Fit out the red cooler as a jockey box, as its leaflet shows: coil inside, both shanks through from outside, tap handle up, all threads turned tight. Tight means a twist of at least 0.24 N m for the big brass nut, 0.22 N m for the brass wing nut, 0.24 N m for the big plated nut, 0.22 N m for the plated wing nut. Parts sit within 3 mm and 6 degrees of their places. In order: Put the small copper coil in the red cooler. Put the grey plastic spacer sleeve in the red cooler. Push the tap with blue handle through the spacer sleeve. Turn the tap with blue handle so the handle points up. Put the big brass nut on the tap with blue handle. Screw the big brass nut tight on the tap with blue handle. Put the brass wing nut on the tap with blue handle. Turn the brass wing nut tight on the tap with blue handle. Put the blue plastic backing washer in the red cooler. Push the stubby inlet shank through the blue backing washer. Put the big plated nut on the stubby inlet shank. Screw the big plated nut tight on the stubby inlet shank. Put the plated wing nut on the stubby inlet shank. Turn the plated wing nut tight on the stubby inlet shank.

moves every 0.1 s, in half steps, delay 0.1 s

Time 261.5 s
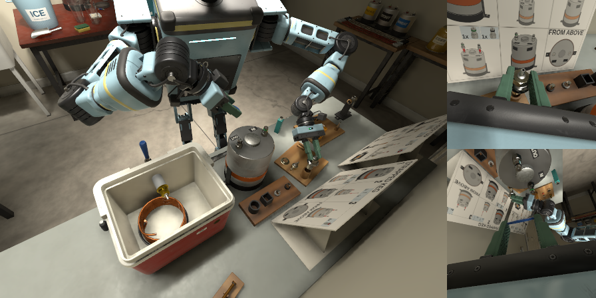C549 R514599369567571523467500595042e413600370 L599661380522548415403500476025e629601480

L500378497
L501374498
L500378500
L498398499e500462513
L498426499
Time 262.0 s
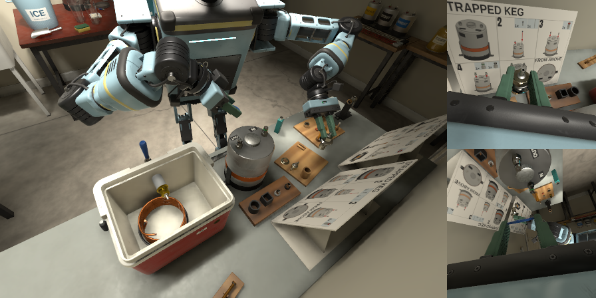C549 R514600369567571523467500595042e413600370 L599629380522547415403501476025e631590488

L501462498
L501488498
hold
hold
B501500499
B508497492
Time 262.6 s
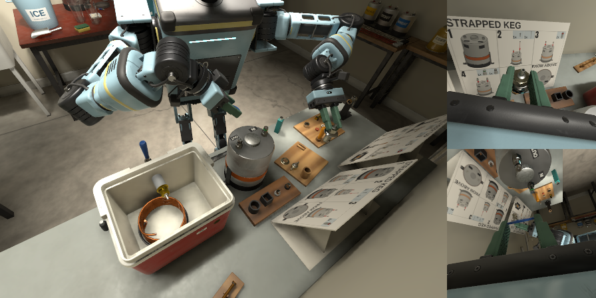C549 R514600369567571523467500595042e413600370 L599622380522547415403501476025e631586489

B521493478
B536489463
B547485452
B553482447
B553482447
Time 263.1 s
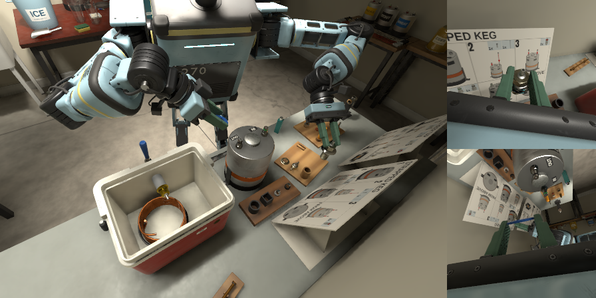C549 R503599353569571516477500597042e403600364 L588622355513547413401500486025e631586460

B547484452
B536488462
L502496507497500500500 B523492475
B509497490
hold
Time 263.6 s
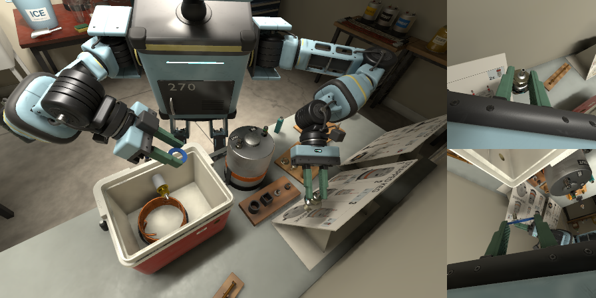C549 R481600326571571505493500600042e384600354 L565623315499547412400501501025e625586413

hold
hold
hold
hold
hold
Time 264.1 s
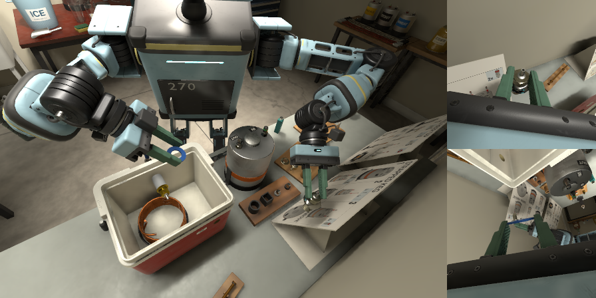C549 R481600327571571505493500600042e384600354 L565622316499547412400500502025e625586413

hold
R502510501489492502500 L484514491512498507500
R502524501473482502500 L464532481528498516500
R504538501458472506500 L446550469544496525500
R504546501447464508500 L431560466556494532500
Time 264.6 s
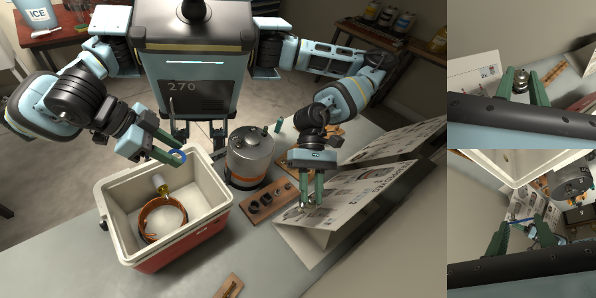C549 R481602328569572503486509599042e383601355 L562626314496555417400495501025e623585407

R508548503442460507500 L423562463562494534500
R506548502443460510500 L422562464563494532500
R508548503442460511500 L421562466564492531500
R508548503444460511500 L422560467563490529500
R506544502449462512500 L428552469558490526500e413528420
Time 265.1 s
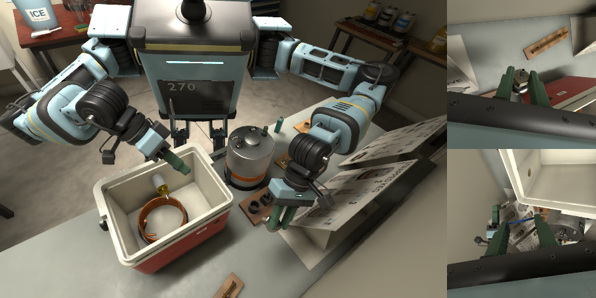C549 R483615328564575488452553570042e382606356 L541643304478588459406469484025e606583381

R504538501454468511500 L436544472552492521500e410532430
R506534502457470510500 L441540476547492520500e408540439
R506534502460472513500 L445544484542492517500e410546450
R504532501463474512500 L447544488538494513500e407546458
R506532502462472514500 L452542497530494513500e420542470
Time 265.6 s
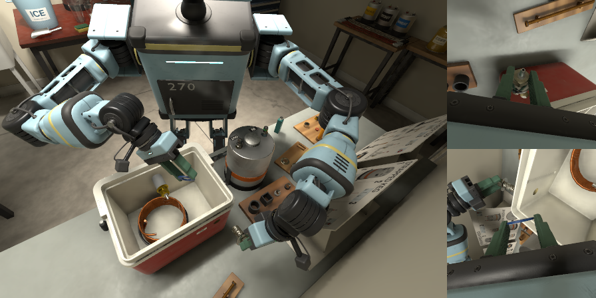C549 R485626329562575475430567525042e380610358 L524656297461592502415465461025e581593363

R505542504456468519500 L465544514517496508500
R508544503446462522500e496504505 L480536520
R508548503445462524500e495506504 L494520515
R515550496449464522500
R530564483458470519500 L500498500502500501500
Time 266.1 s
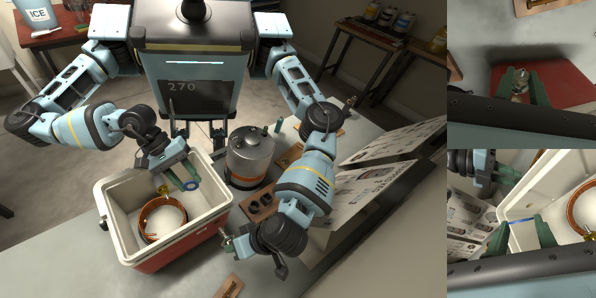C549 R486637329559571461419552472042e380612359 L515666299455588514418466454025e572601360

R543570472470478513500
R542558471485490506500
R532538477
R517516488
R502504497
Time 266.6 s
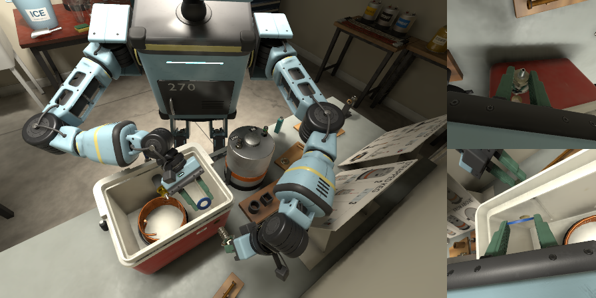C549 R496652324558568455421534449042e388619358 L515666299455588514418466453025e572601360

hold
L500500500
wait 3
R502500501
hold
hold
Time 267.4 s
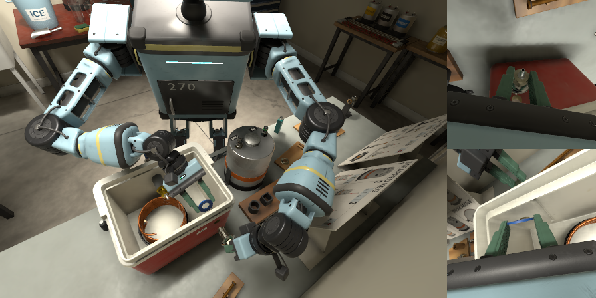C549 R496652323558568455421534449042e388620358 L515666299455588514418466453025e572601360

hold
L494498508503502500500
L489496514
L487496518502502501500
L488496516502502501500
L492498511
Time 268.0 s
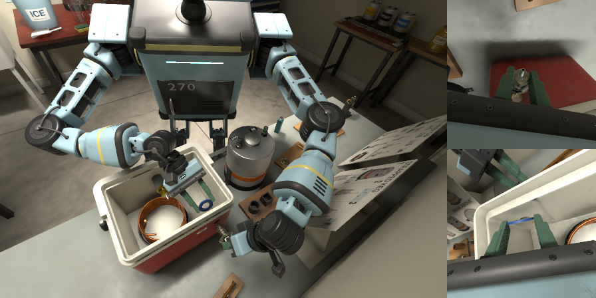C549 R496652323558568455421534449042e388620358 L513665302455588516418467454025e573601360

L498498503502500501500
hold
hold
L500488500
L500478500
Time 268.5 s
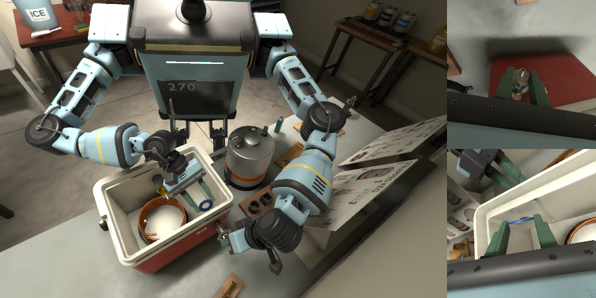C549 R496652323558568455421534449042e388620358 L512665303455588517418466454025e573601360

L500480500
hold
hold
hold
L498498503
L495496506
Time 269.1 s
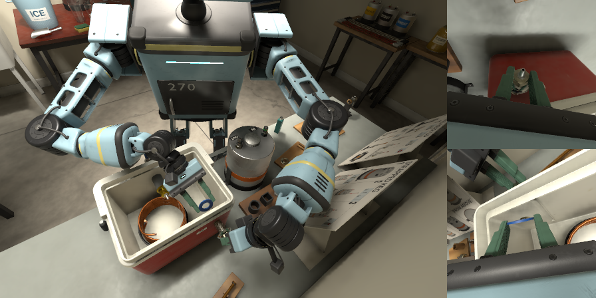C549 R496652323558568455421534449042e388620358 L512662303455588517418466454025e574599360

L495494506
hold
L495494504
L494494505
L495494506
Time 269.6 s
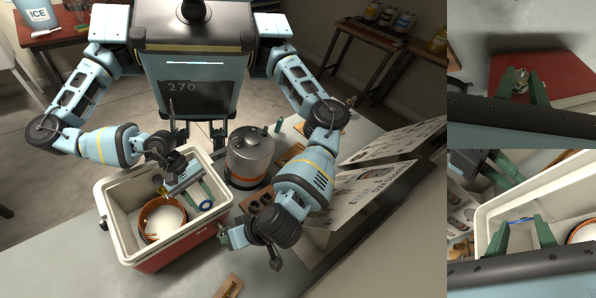C549 R496652323558568455421534449042e388620358 L512662304456588516417467455025e575599360

L495492506
L494492505
L494494505503500502500
L491498508508500506500
L490500510513498510500
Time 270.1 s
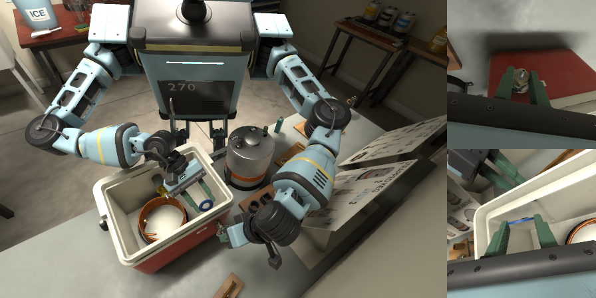C549 R496652323558568455421534449042e388620358 L511661305456588516417467455025e575598361

L492500507510498510500e492506497
hold
hold
hold
R495506514511494506500 L496500502505498504500
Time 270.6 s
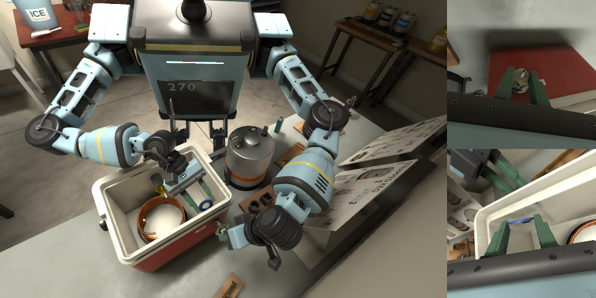C549 R496652323558568455421534449042e388620358 L511662306452585521419466452025e574599360

R490512527522490514500 L496502502510498507500
R483518542536486522500e507458480 L496502502513498510500
R481524556548480526500e516458479 L498504503514498511500
R481532556550480527500 L498504503514498511500
R483540550542482524500 L496504502514498511500
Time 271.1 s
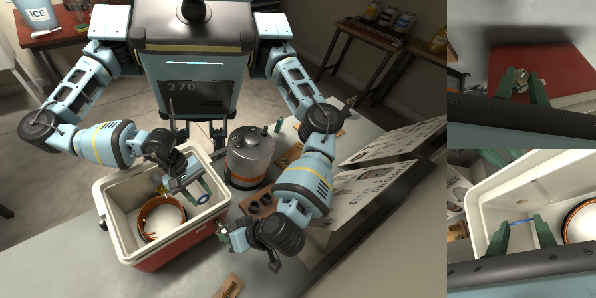C549 R493656332551583480421536450042e390613355 L511663306448581527421466449025e571602360

R490538530526490515500 L494502505514498508500
R494532511 L489500512509498504500
R497520500 L481498526505498504500
L475496534
L478496529
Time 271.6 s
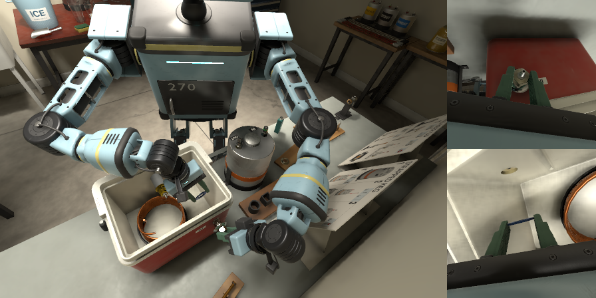C549 R491665338542591502421537451042e393614354 L509664309443575534423467445025e570606360

L487496518
L491496508
L492496507
hold
L496496505
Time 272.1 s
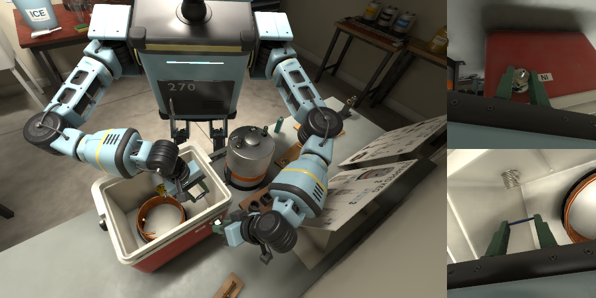C549 R491665338542591501421537451042e393614354 L506664314443575533424467445025e573606361

hold
hold
R505496494
R510494483500504503500
R516490469502508504500
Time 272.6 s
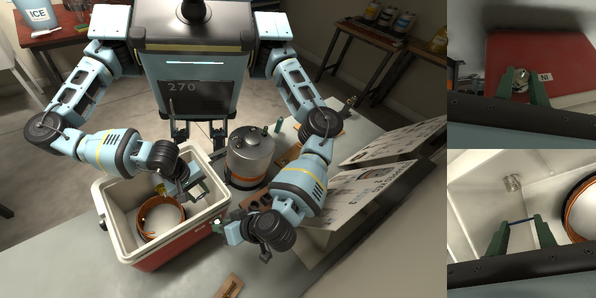C549 R492665337542591501421537451042e393614354 L506664314443575533424467445025e574606361

R518488463502510504500
R518492469
R514500478499504502500
R508504486
R503504492
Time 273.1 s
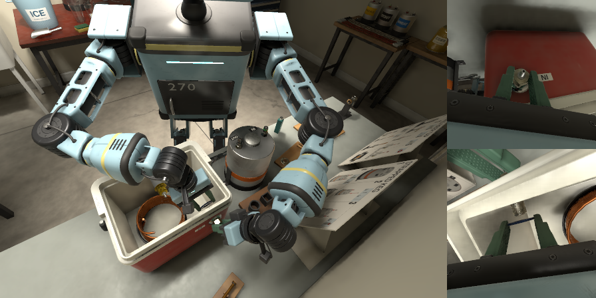C549 R496663329539592500417535456042e401613351 L506664314443575533424467445025e574606361

R502504497
R503502500
R503502500
R501504498
R501504498
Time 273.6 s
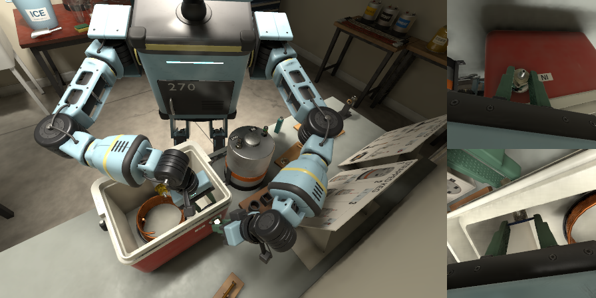C549 R497664328539592499417535456042e402613351 L506664314443575533424467445025e574606361

R501504498
R504504498
R504504498
R503504500
R503506500
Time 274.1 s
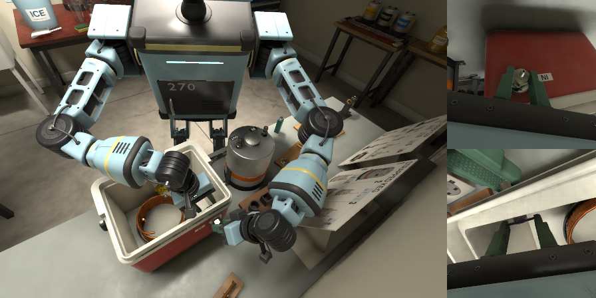C549 R497665327539592499417535456042e403613351 L506664314443575533423467445025e574606361

R504504495495502496500
R505502494489502492500 L496496502
R502500497
hold
hold
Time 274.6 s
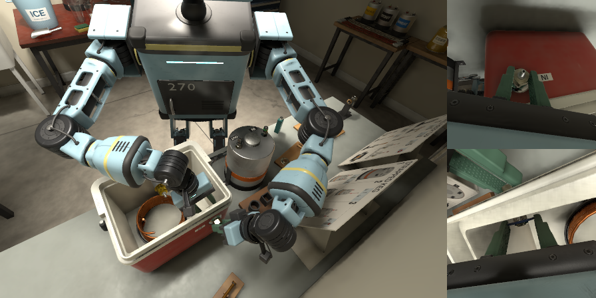C549 R498665326543590494418536455042e401614351 L506664314443575533424466445025e574606361

R505500494490502493500e490500503
R508498489482504487500e484504505
R506498492487504490500
hold
hold
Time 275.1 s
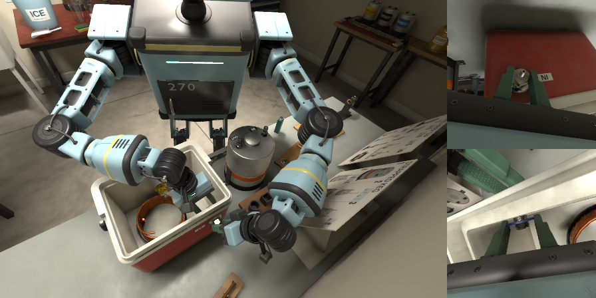C549 R499665325548587486419537454042e399615352 L506664314443575533424467445025e574606361

R502498497498500499514 L496498502500500503525
hold
L499500502500500500500
L503502500
hold
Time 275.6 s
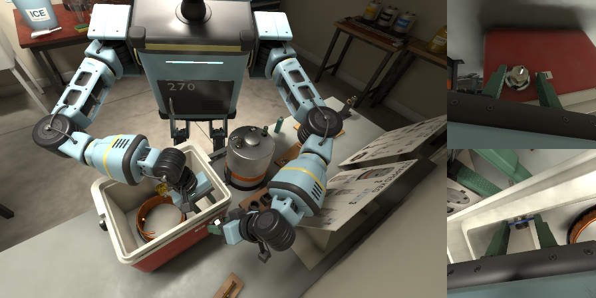C549 R499665325548587486420537453042e399615352 L505663314443575534424466445050e574606361

hold
hold
hold
R500498497 L501498498
R493488500 L510488493
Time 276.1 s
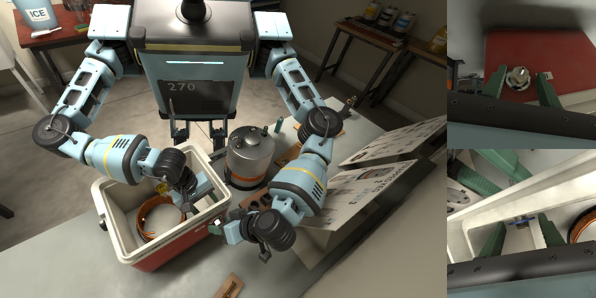C549 R499665325548587486420537453056e399615352 L505664314443575534424466445050e574606361

R484474505 L521472488e505480496
R476458512 L532454481e507470498
R471442516 L537438478e507466498
R476420512 L530416483e511458498
R487402508 L517400490e511450498
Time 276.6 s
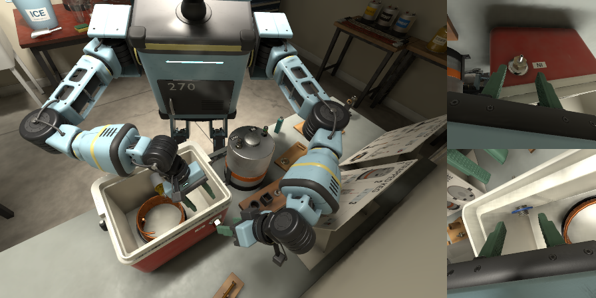C549 R494654327548586486419537454056e394611353 L512652310442575533424466445050e575600361

R495390504 L508388496e508444499
R499392502 L503390500e506446499
R500412500 L500408500e501456498
R500438500 L499434502e498470499
R500466500 L498464499e497484500
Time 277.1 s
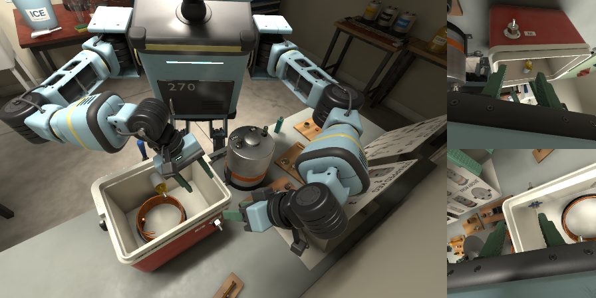C549 R493628328548586486420537454056e393597350 L514625309443575533424466445050e577587361

Le497494500
hold
hold
B499500501
B496495508
B491488522
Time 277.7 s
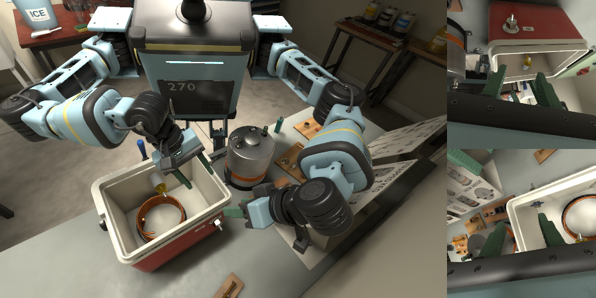C549 R493625328548586486420537454056e393595350 L514623309443575534424466445050e577585361

B485479537
B480473547
B477469552
B478469553
B481473547
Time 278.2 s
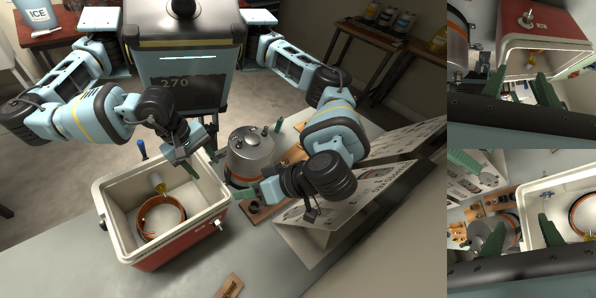C549 R497625338550587493427537443056e395595346 L520622322438575525432466435050e576585382

B485479537
B490487523
hold
hold
hold
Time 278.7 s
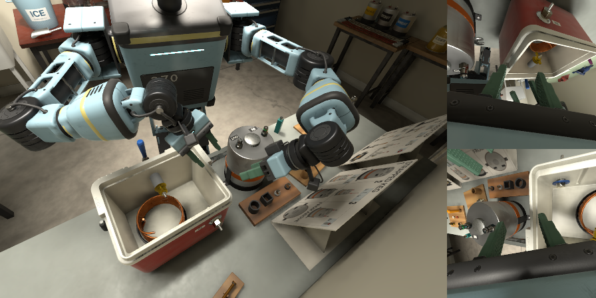C549 R498625347550586498434537435056e397595343 L523622334436575518440466428050e572585400

hold
hold
R499498502
hold
hold
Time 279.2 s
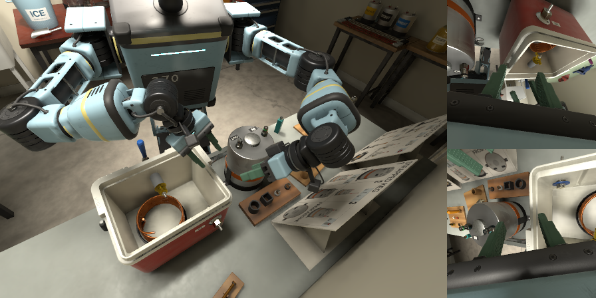C549 R499625346550586498434537435056e397595343 L524622334436575518440466428050e572585399

hold
hold
R499498502510512500500 L516502522498502496510
R499494502521526498500 L535506544496502489500
R500490500535542496500 L557510570493504482500
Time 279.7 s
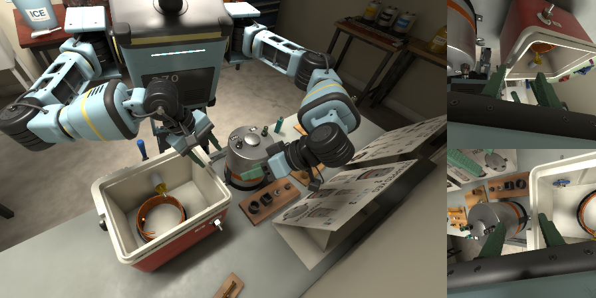C549 R499625346550586499432539439056e397595343 L525623335437576518439466428054e574585401

R499488502545554496500 L570512590492506477500e577482585
R499486502550558497500 L577512597491506476500e575478596
R499486502550558497500 L577512597491506476500e565484596
R497488500550558497500 L579514599492506477500e557492600
R498486499550558500500 L579512599492506477500e549496602
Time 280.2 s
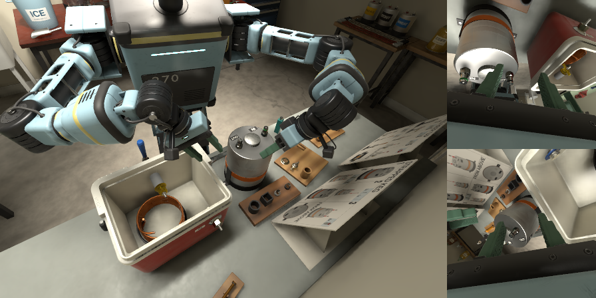C549 R498622347555583509417555496056e395597343 L543626358455588513430474434060e593581423

R499486502552558501500 L577512597491506476500e541498606
R499486502553556502500 L578518596492506474500e534506608
R499484502553556502500 L576528592492506474500e525512604
R498486499554554505500 L571548588494506475500e517520600
R498486499554554505500 L561570575492506477500e511524593
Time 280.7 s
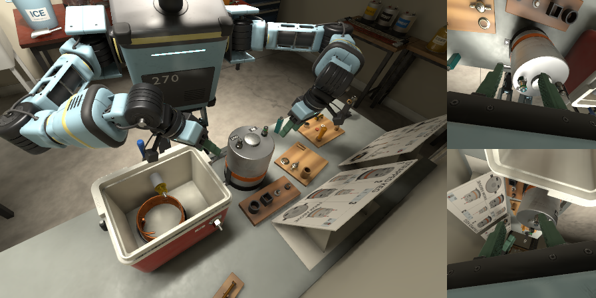C549 R498618347561577517433539563056e392599343 L564631384477597507422486439060e604582452

R500486500554552505500 L549590562493506480500
R500488500545542504500 L538606546496506482500
R498492499530530503500 L529612532496504485500
R498496499516516502500 L520618523497502488500
L516614519497502490500
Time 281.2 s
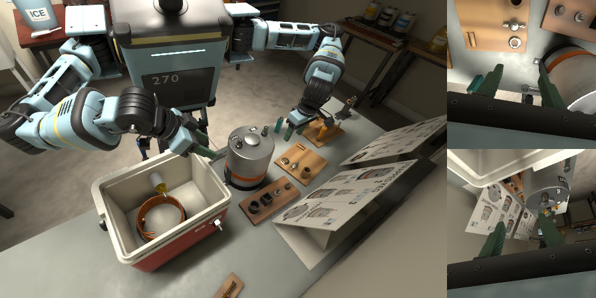C549 R498614347566571522466502594056e390601344 L577656399495600502418497444060e605589470

L509594512498502493500
R502500501500500500500 L502568504
L500536500
R500502500
hold
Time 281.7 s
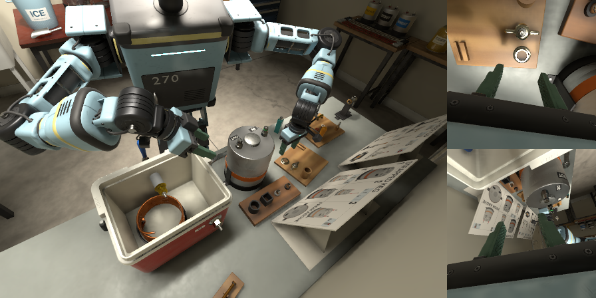C549 R498614347567571523468500595056e390601344 L579678402500600500417500444060e605594468

hold
L500500500
hold
hold
R500500497
hold
R500500500
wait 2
L509516492500500500493e501496486
